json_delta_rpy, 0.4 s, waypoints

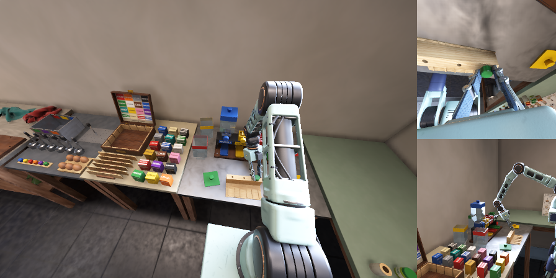R 430 -70 89, -41 -27 -87, 55 -83 0, 32. Base. Camera -2 147 832, 67 10 -74, 15 -99 0

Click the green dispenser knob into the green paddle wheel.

{"arm": {"position": {"x": 3.2, "y": -4.6, "z": 78.7}, "rotation": {"roll": 0.5, "pitch": -3.0, "yaw": -0.7}, "grip": 0.14}}
